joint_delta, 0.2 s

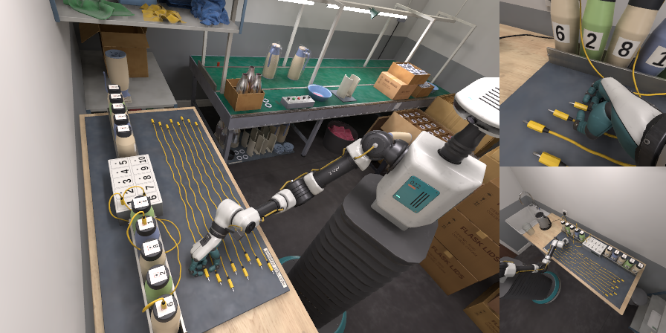R joints 23 22 79 35 -58 23, 594 -332 10, 18 46 -87, 94 -34 1, 9, tips 19 30 106, 18 64 107, 6 44 74, -10 40 66, -21 39 59. Torso joints 427. Base. Camera 874 -113 870, -62 -39 -68, -68 71 21

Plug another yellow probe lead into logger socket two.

R496496490499505497494t498504501i500495501m500500499r500500500l500500500 B500500500
